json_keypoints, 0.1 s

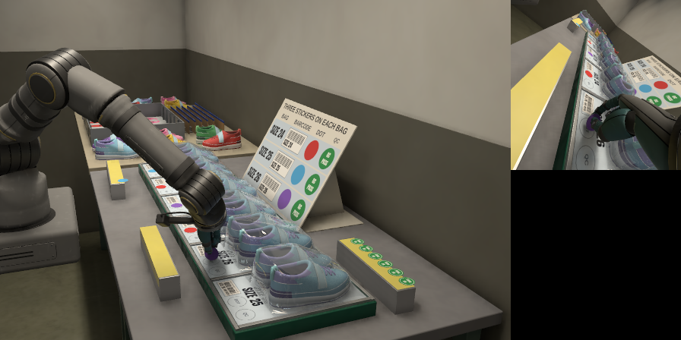R 423 -215 20, 3 5 -100, 47 88 5, 0, tips 17 51 96, 18 67 106, 5 37 62. Base. Camera 163 -1129 505, 35 89 -30, 93 -36 1
{"arm": {"points": [419.9, -220.1, 139.9, 418.7, -223.3, 19.5, 428.1, -205.7, 20.6], "thumb": [16.7, 51.3, 95.8], "index": [18.2, 66.9, 105.8], "middle": [5.3, 36.9, 62.0]}, "base": [0.0, 0.0, 0.000]}

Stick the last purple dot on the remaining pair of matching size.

{"arm": {"points": [418.0, -224.1, 138.6, 418.3, -224.8, 18.1, 427.9, -206.7, 19.8], "thumb": [16.6, 51.0, 95.2], "index": [18.2, 66.7, 105.8], "middle": [5.3, 36.9, 61.7]}, "base": [0.0, -0.1, 0.000]}
